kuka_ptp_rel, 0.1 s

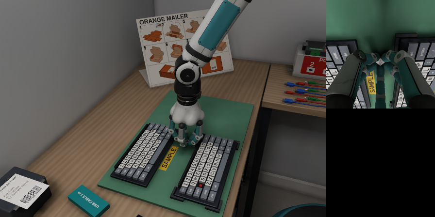R joints -27 65 85 1 30 -105, 574 261 25, 0 0 -100, -66 76 1, 16, tips 0 -17 146, 16 -5 146, 8 12 146, -10 14 147, -16 -5 145. Torso joints 865. Camera 269 909 625, 43 -71 -55, -87 -49 -4

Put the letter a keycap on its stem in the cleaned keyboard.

PTP_REL {A1 -0.01, A2 -0.72, A3 0.50, A4 -0.01, A5 0.21, A6 0.02}
GRIP(14.4)
